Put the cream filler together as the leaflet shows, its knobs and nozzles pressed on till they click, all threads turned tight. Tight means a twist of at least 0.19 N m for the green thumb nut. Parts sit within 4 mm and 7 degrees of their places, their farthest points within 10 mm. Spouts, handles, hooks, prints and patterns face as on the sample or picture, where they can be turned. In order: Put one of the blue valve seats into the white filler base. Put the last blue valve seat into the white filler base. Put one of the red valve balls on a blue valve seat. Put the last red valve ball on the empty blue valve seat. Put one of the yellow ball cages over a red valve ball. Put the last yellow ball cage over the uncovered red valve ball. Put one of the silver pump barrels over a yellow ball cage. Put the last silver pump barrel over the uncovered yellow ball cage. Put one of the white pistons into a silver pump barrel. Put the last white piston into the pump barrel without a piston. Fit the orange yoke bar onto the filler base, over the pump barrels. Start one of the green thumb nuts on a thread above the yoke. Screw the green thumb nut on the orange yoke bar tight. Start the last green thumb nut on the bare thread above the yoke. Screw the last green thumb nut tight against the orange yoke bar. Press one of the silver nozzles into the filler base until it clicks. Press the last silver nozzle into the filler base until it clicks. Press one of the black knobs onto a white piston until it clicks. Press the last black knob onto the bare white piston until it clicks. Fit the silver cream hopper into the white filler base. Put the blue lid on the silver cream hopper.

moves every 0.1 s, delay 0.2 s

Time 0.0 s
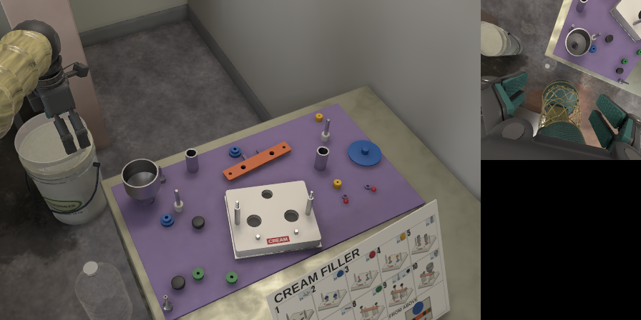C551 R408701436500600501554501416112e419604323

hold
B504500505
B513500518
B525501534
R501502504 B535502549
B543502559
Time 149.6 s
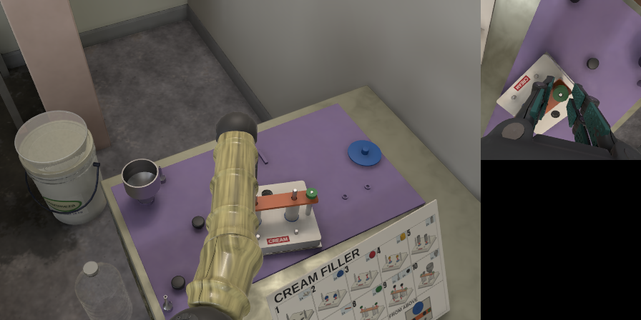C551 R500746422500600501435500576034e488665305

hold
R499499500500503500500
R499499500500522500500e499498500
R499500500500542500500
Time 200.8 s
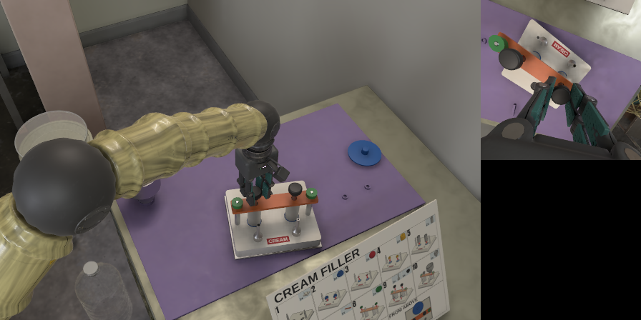C551 R509739424500600501413500451029e449621339

hold
hold
R500504501
R500507501
R499511500
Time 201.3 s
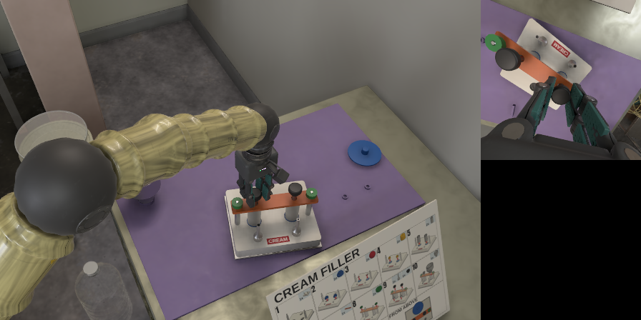C551 R509741424500600501413500451029e449622339

R500515500
R500518500
R500520500
Re507508503
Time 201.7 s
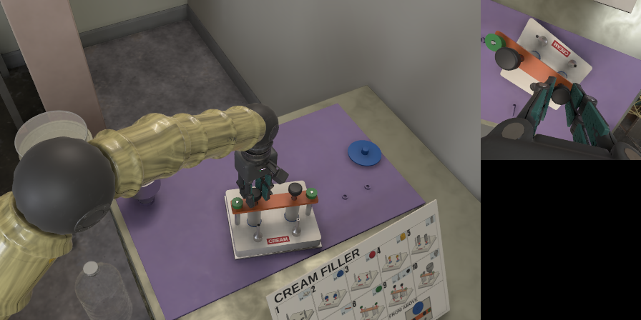C551 R509741424500600502413501451029e449622340

hold
hold
R500513500
R500507500499500501500
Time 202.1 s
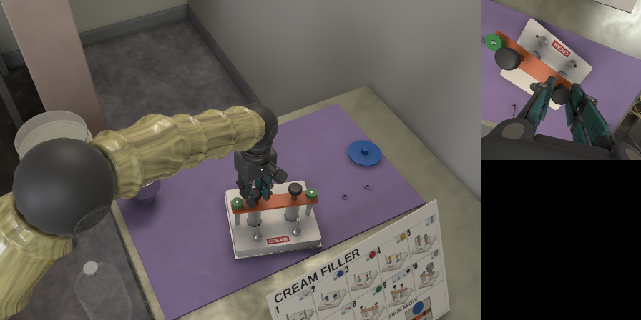C551 R509741424501600501413501451029e450622340

R500505500
R500503500500500500511
R500502500500500500500
hold
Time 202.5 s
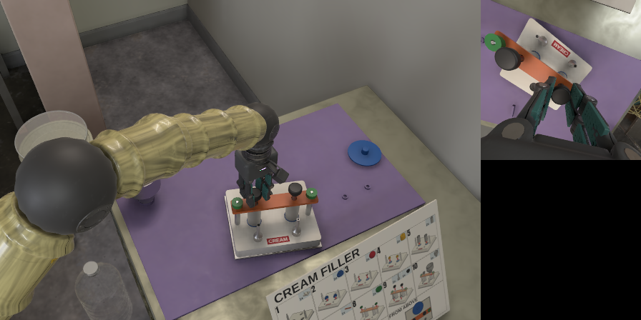C551 R509741425500600501413500451029e449622340

hold
R499498500
R499492500
R498484500
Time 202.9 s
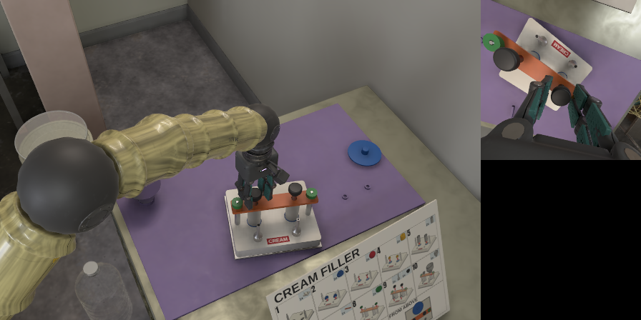C551 R509742425500600501413500451040e449622340

R491476503e492490493
R481474506
R468484510
R456495514500501500540
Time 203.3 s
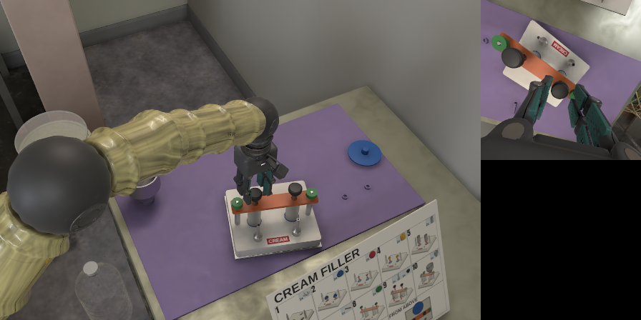C551 R508735425500600501413500451040e447620338

R449504516500501500540e476488510
R447507516500501500540e477490512
R448510515500501501540e477491514
R447510516500500501523e476492516
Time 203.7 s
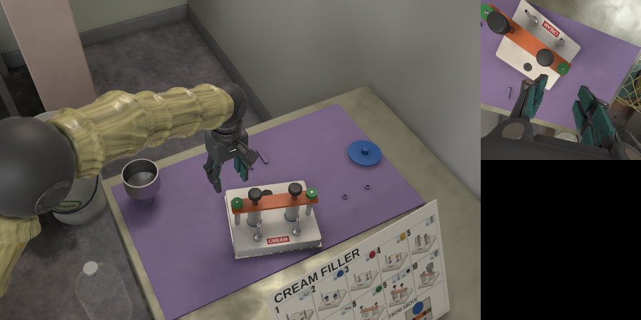C551 R490732431500600501413501451069e437613341

R447510516e476494516
R447510516500501500500e475495516
R448510516
R449511516
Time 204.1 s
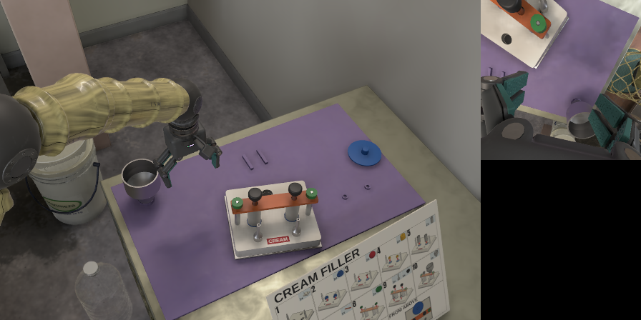C551 R467736437500600501412500452111e426610347

R453516515
R459521513e485504520
R472522509500500501500
R485518505
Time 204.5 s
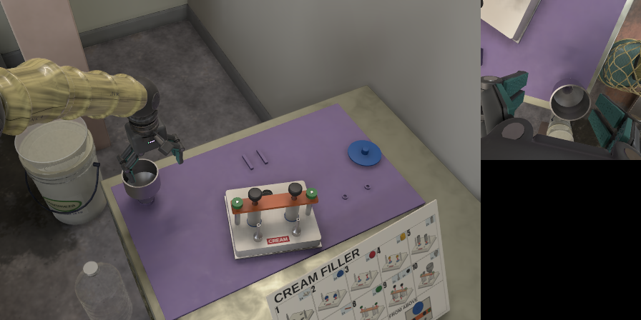C551 R445742444501600501412501453111e414608356

R494510502
R498502500
hold
hold
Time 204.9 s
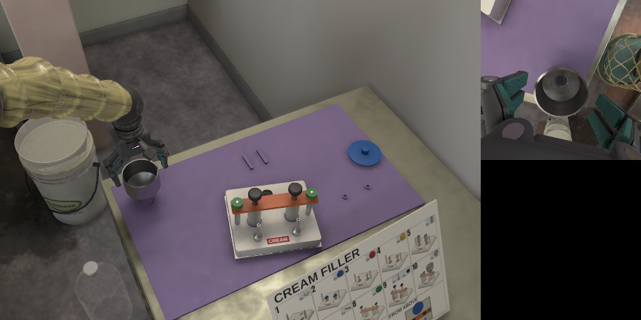C551 R437749447500600500412500453111e411610362

R500505500
R500511500
R500516500
R500519500
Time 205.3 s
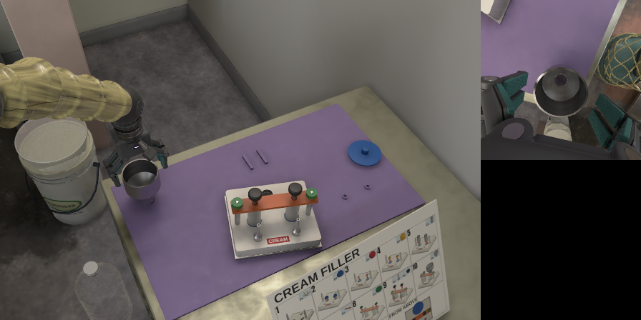C551 R437750447500600501412500453111e412610362

R500520500
R500519500
R500515500e506507507
R500510500
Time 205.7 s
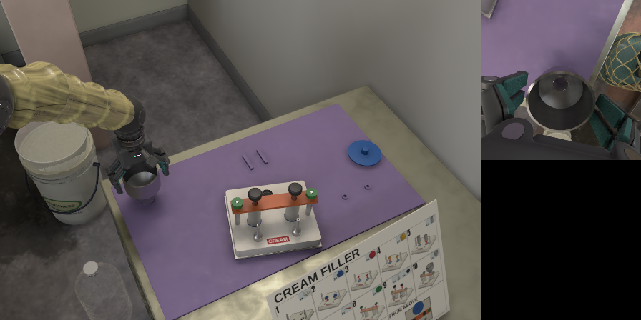C551 R437758447500600500412500453111e413614366

R501505500
R500502500
hold
R500500500500500500460
